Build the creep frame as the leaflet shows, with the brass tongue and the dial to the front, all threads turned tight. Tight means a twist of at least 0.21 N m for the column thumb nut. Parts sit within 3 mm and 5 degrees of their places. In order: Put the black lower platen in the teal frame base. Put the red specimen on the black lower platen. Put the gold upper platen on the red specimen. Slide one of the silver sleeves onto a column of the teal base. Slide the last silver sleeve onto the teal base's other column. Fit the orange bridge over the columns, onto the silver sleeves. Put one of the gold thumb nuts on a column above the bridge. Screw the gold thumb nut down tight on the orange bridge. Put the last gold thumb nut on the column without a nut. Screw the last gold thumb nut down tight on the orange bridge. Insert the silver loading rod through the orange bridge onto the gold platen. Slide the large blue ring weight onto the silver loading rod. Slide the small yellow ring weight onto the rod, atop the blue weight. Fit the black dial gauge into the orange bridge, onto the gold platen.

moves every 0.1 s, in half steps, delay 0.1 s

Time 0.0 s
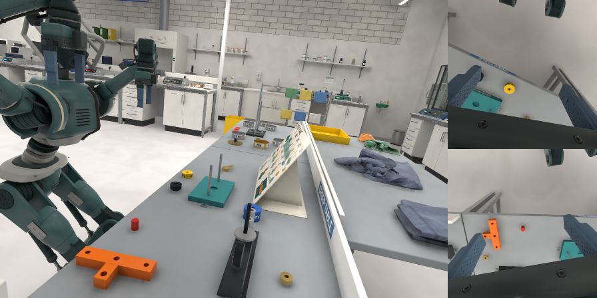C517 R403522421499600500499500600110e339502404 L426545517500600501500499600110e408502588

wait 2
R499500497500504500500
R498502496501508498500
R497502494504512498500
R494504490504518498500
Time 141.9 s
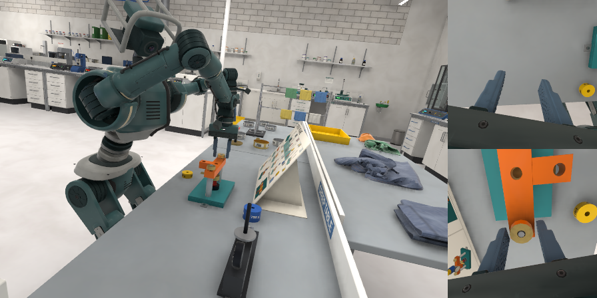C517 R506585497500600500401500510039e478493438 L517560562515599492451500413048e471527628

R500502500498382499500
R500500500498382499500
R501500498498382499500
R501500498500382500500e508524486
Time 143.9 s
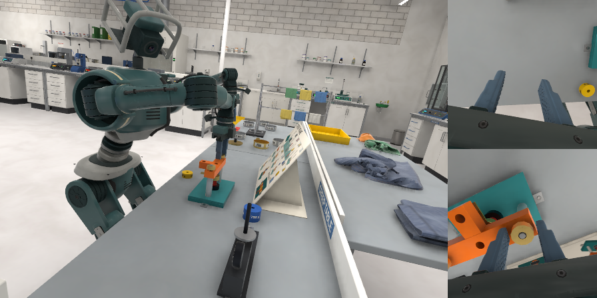C517 R506585497500600500531500595039e486519425 L517560562515599492451500413048e471527628

R500500500500474500500
hold
R500500500500508500500
R500500500500550500500
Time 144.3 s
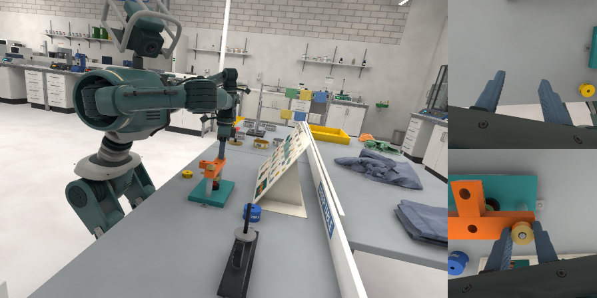C517 R506585497500600500501500600029e487520425 L517560562515599492451500413048e471527628

R500500500500594500500e498484503
R500500500500612500500
R500500500500618500500
R500500500500620500500e496482502
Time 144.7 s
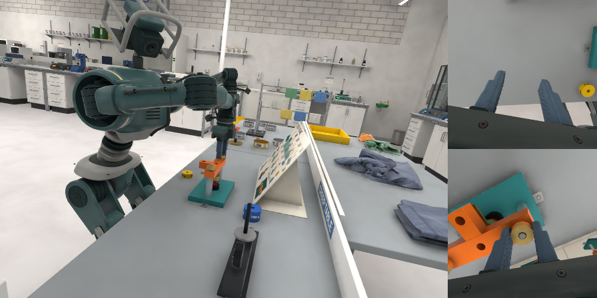C517 R506585497500600500554500584029e486518425 L517560562515599492451500413048e471527628

R500500500500618500500
R500500500501616498500
R500500500501618498500e495478504
R500500500500620500500
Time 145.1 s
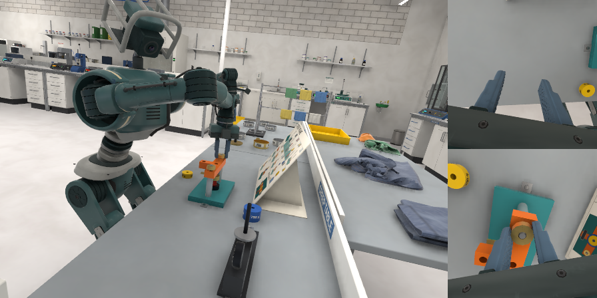C517 R506586497500600500598500522029e486515426 L517560562515599492451500413048e471527628

R500500500500618500500
R500500500501618498500e493476508
R500500500503620499500
R500500500502620501500
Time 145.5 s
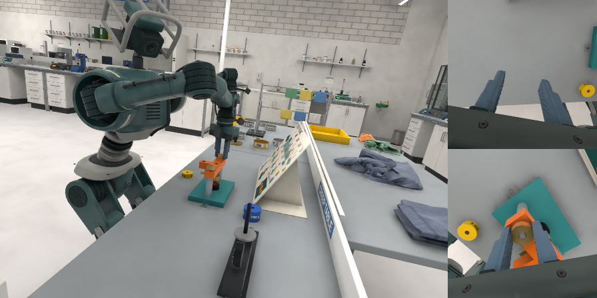C517 R506586497500600500572500431029e485510428 L517560562515599492451500413048e471527628

R499500502502618501500
R499500502500616500500e491468516
R499498502500618500500
R499498502502620501500
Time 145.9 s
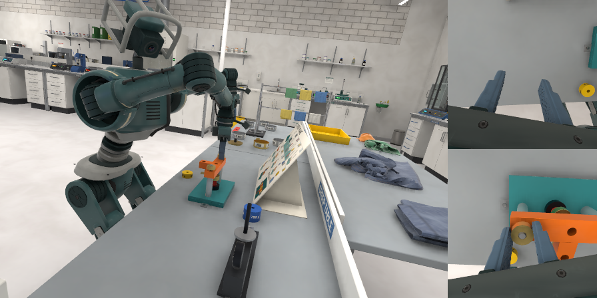C517 R507586497500600500493500400028e483504430 L517560562515599492451500413048e471527628

R499498502502620501500
R499498502501620498500
R499498502501618498500
R499498502502618501500
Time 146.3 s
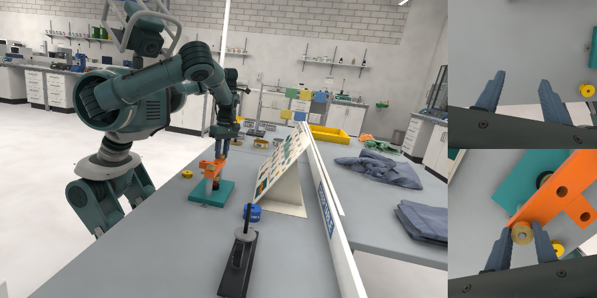C517 R506586497500600500418500442028e481498434 L517560562515599492451500413048e471527628

R498498503502610501511
R499498502500570500500
R499498502500526500500
hold
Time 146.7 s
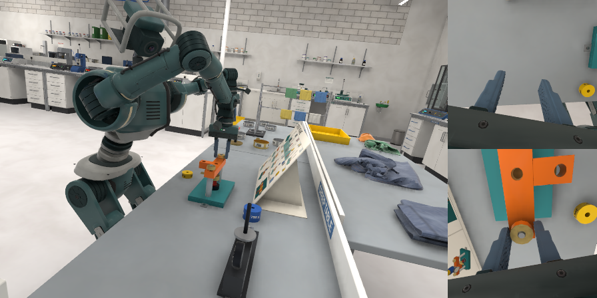C517 R506586497500600500401500512037e478493438 L517560562515599492451500413048e471527628

hold
hold
hold
R500500500500450500500
R500500500500402500500
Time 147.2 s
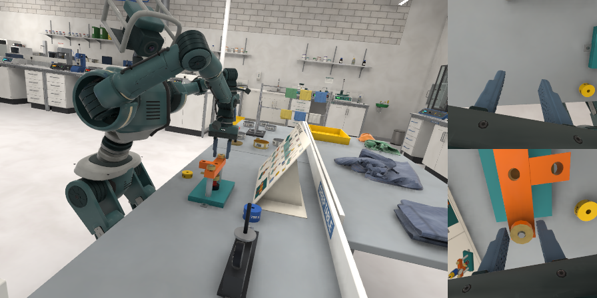C517 R506586497500600500401500514039e478492438 L517560562515599492451500413048e471527628

R500502500500384500500
R500502500498382499500
R500500500498380499500
R500500500500380500500
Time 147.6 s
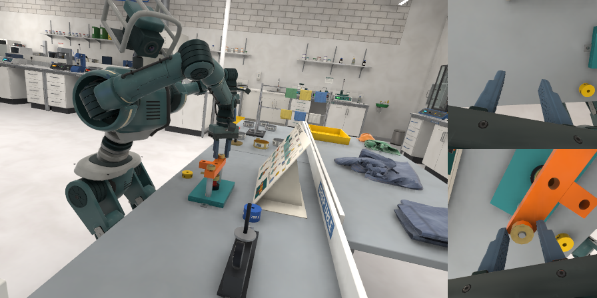C517 R506586497500600500420500440039e481499433 L517560562515599492451500413048e471527628

R501500498500382500500e508524486
R501500498498382499500
R500500500498382499500
R500502500500382500500
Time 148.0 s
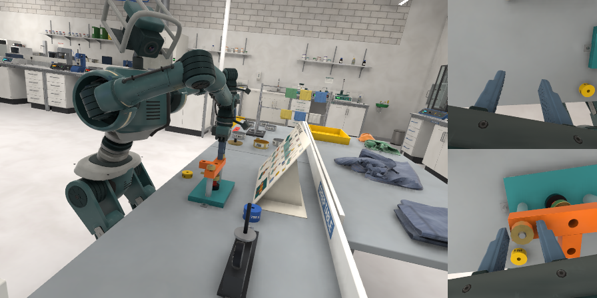C517 R506586497500600500485500401039e483505430 L517560562515599492451500413048e471527628

R500500500500382500500
R500500500500382500500
R500500500498382499500
R500500500498382499500e505518496
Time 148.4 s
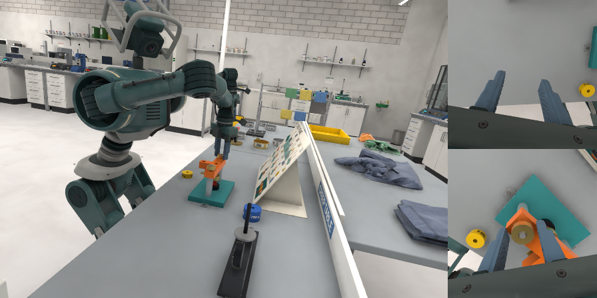C517 R506586497500600500574500433039e485511427 L517560562515599492451500413048e471527628

R500500500500382500500
R500500500500382500500
R500502500500382500500
R500500500498380499500e503512499
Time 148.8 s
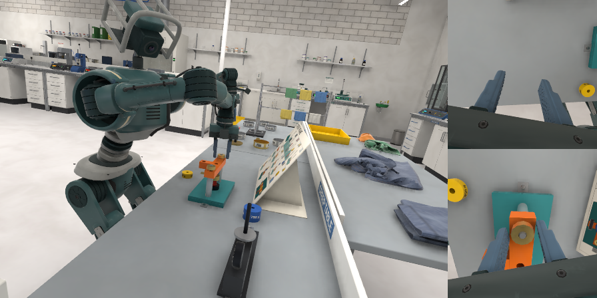C517 R506586497500600500599500514039e486515426 L517560562515599492451500413048e471527628

R500500500498384499500
R500500500498382499500
R501500498499382502500
R500500500499390502483
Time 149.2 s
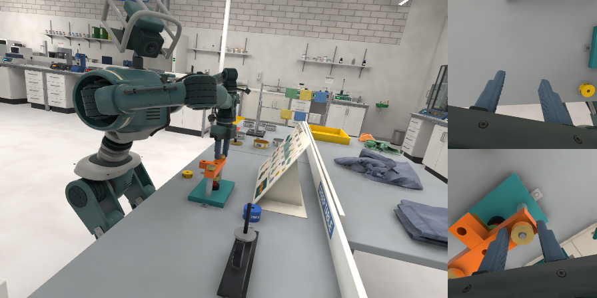C517 R506586497501600500561499580039e486518425 L517560562515599492451500413048e471527628

R500500500500430500500
hold
R500500500500496500500
hold
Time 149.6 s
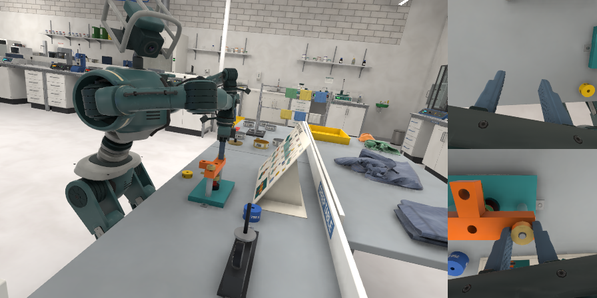C517 R506586497500600500501500600029e487521424 L517560562515599492451500413048e471527628

hold
R500500500500508500500
R500500500500548500500
R500500500500592500500e498484503
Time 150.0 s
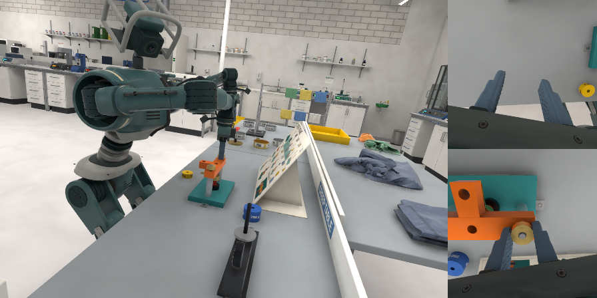C517 R506586497500600500502500600028e487521424 L517560562515599492451500413048e471527628

R500500500500612500500
R500500500500616500500
R500500500500614500500
R500500500500616500500e495478504
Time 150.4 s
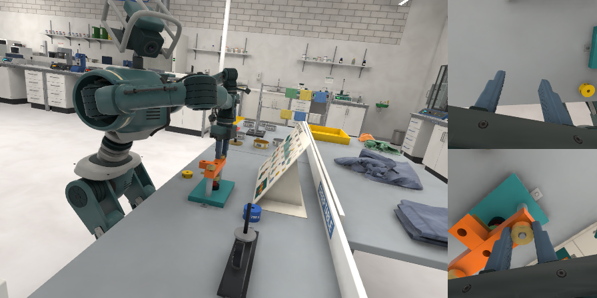C517 R506586497500600500570500571028e486518425 L517560562515599492451500413048e471527628

R500500500500614500500
R500500500500616500500
R500500500503616499500
R500500500503614499500
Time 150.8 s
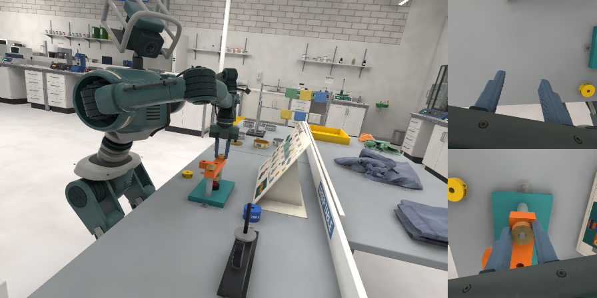C517 R506586497500600500600500493028e485514427 L517560562515599492451500413048e471527628

R500500500500614500500e495476509
R500500500500614500500
R500500500500614500500
R500498500502616501500
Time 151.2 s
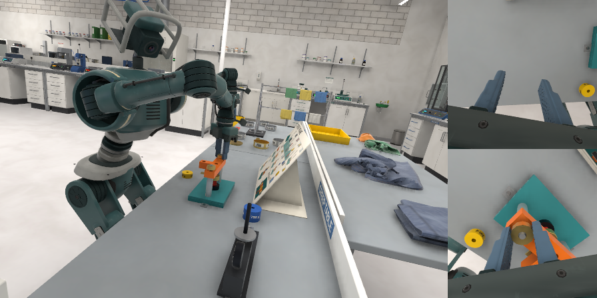C517 R506586497500600500560500420028e484509428 L517560562515599492451500413048e471527628

R499498502502616501500
R499498502500614500500e491470516
R499498502500616500500
R499498502500618500500
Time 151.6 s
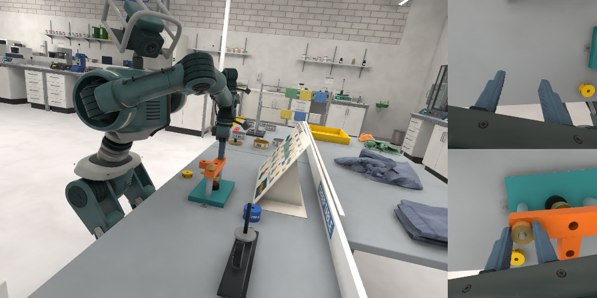C517 R506586497500600500490500401028e483504430 L517560562515599492451500413048e471527628

R499498502503618499500
R500498500503608499500
R500500500500570500500
R500500500
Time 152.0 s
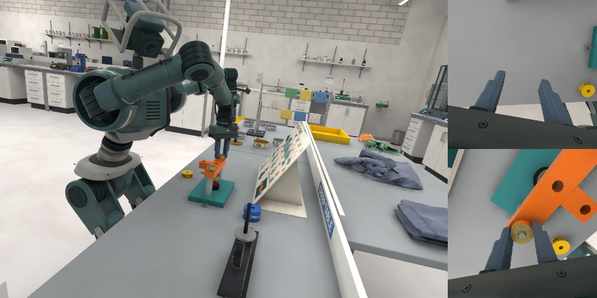C517 R506586497500600500414500450029e481498433 L517560562515599492451500413048e471527628

hold
hold
R501500498500510500490
R501500498500518500500
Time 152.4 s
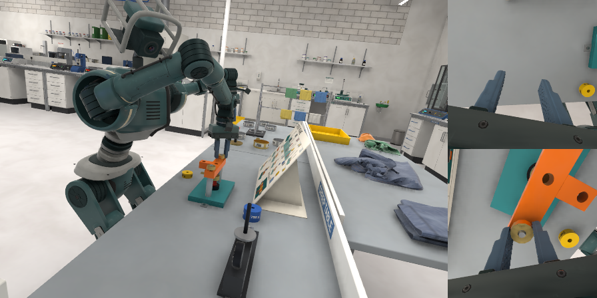C517 R506586497500600500409500459029e481498434 L517560562515599492451500413048e471527628

R501500498500514500500
R500500500
R500500500500504500500
hold
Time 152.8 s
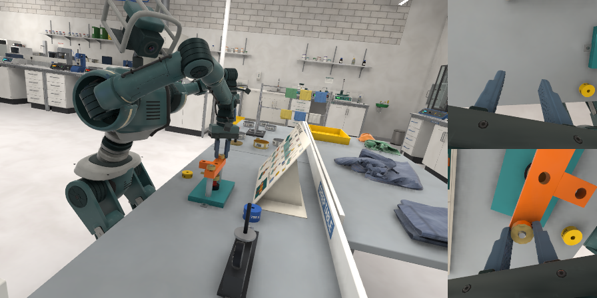C517 R506586497500600500406500466029e480497434 L517560562515599492451500413048e471527628

hold
hold
R500500500500502500513
hold
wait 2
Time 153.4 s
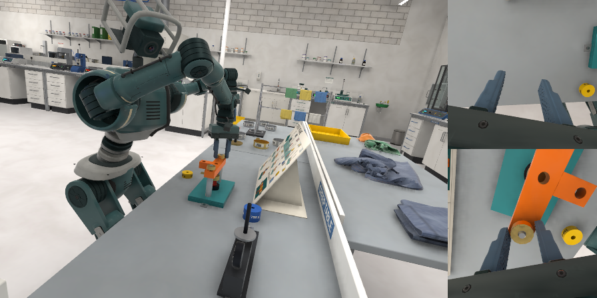C517 R506586497500600500406500467036e480497434 L517560562515599492451500413048e471527628

hold
hold
R500470500
R501442491
R505434459498498499500
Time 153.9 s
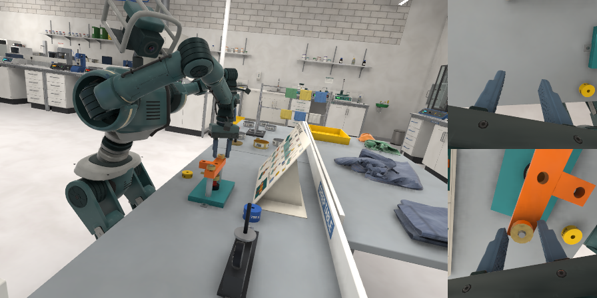C517 R506585497500600500405500467042e480496434 L517560562515599492451500413048e471527628

R508448422497494498497
R514468392497492498500
R517486376494490499500
R519494372494490499500
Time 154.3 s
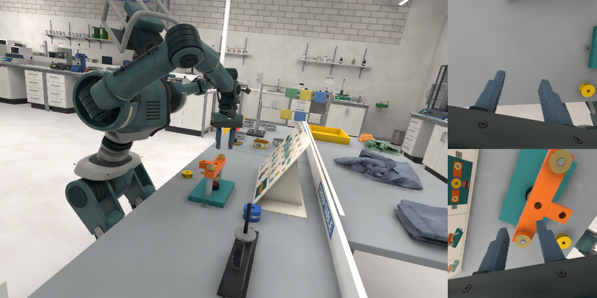C517 R508572482502600498407501464039e473491421 L517560562515599492451500413048e471527628

R519496372494490499497e455502423
R518496369494490499500
R517494371492490498500
R519494372492492498500
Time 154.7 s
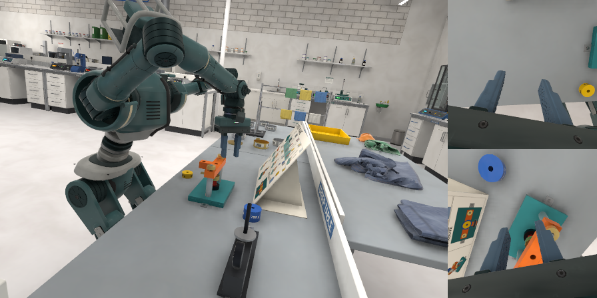C517 R513571454503600495410500457036e464493403 L517560562515599492451500413048e471527628

R520494370495492497497
R517494371495490497500
R518496374493490496500e458534448
R518494374493490496500e463538453
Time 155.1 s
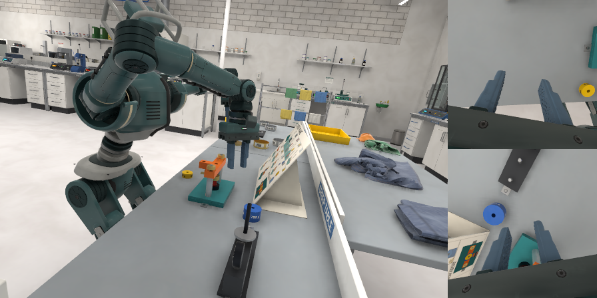C517 R517570426506599491413501451033e453497390 L517560562515599492451500413048e471527628

R519496372495490497497e467534462
R516496380495492497500e471522474
R515496395494492499500e480524479
R512494419495494497500
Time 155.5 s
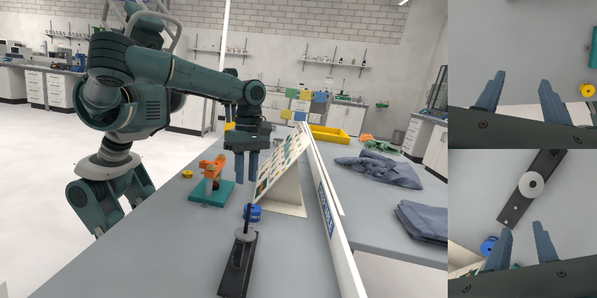C517 R521569400509599488417501445030e446504381 L517560562515599492451500413048e471527628

R509498445497496498500
R503498474
hold
R500500500
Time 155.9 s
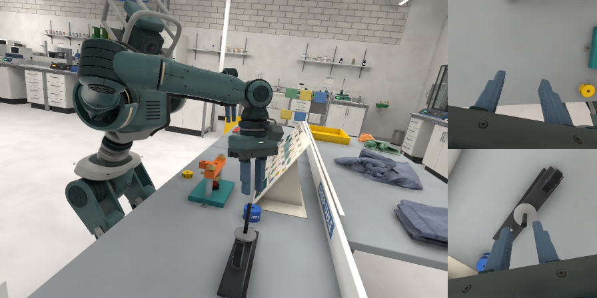C517 R523568387510599486419500442030e444508379 L517560562515599492451500413048e471527628

hold
R502504501
R500528500
R499554497
